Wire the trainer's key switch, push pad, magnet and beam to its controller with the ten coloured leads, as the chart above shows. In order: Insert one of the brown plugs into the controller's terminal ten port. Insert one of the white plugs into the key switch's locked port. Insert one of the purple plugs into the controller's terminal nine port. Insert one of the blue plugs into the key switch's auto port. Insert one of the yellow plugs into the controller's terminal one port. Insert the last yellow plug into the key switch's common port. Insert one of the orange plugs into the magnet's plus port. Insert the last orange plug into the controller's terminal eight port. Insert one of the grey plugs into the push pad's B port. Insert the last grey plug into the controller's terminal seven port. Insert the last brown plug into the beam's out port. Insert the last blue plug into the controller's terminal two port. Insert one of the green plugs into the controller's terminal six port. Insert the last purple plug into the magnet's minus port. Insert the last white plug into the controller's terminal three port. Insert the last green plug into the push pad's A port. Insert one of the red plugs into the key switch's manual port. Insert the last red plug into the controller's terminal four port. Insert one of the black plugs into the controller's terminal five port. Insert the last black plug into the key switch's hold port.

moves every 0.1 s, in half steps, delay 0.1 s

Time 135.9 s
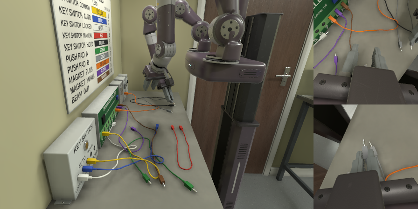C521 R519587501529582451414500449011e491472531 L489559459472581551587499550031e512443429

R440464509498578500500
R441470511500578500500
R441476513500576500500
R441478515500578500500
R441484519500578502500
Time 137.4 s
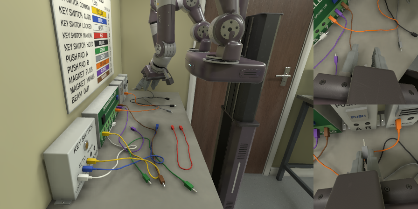C521 R469575515440580496494500600011e499461517 L489559459472581551587499550031e512443429

R486500499500504500500
R500498498
hold
hold
hold
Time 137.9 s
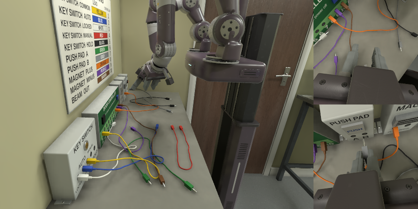C521 R464576516440580500501500600011e498461515 L489559459471581551587500550031e512443429

R498520500500500504500
R496542500501500508500
R492554501501500512500
R486552501501500512500
R482540499501500508500
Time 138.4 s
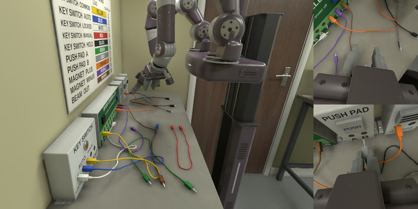C521 R461585516436577501501500600011e494474514 L489559459471581551587500550031e512443429

R478524500500500504500
R478512500
R480506500500500502500
R484500499
R484498499
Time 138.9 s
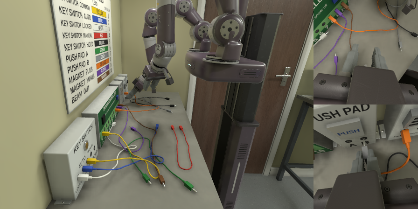C521 R455590516433575501501499600011e492479514 L489559459471581551587499550031e512443429

R488496499
hold
hold
hold
R490496499
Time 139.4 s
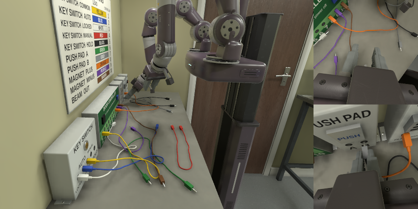C521 R454590516434575501501499600011e492479514 L489559459472581551587499550031e512443429

R488496499
R486496499
R482496499
R478498500
R476498500
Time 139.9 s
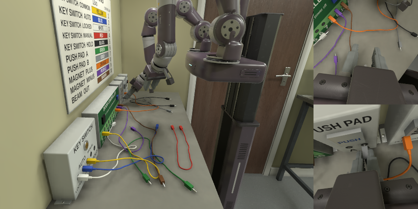C521 R453590516434575501501499600011e492479515 L490558459471581551587500550031e512443429

R474498498
R478496500
R474498498
R472498498
R470498498
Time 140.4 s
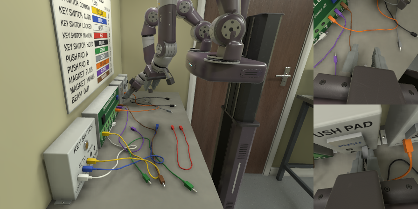C521 R452590516435576501501499600011e492479515 L490558459471581551587500550031e512443429

hold
R468498499
R468498499498500506500
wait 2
R480498500
R490496499498500506510
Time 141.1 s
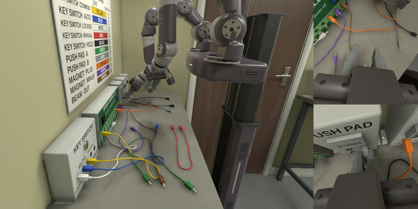C521 R452590516435576501501500600011e491478515 L490558459471581551587500550031e512443429

R492496499
R494498498
hold
hold
hold
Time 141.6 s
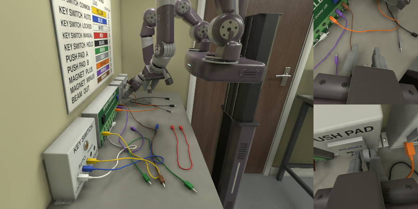C521 R450590516434575500501500600021e492479515 L489559459472581551587499550031e512443429

hold
hold
R514480499 L495504462496484498500
R532462499500498500500 L492508420492466495500
R558444495502490500500 L491510384487452491500
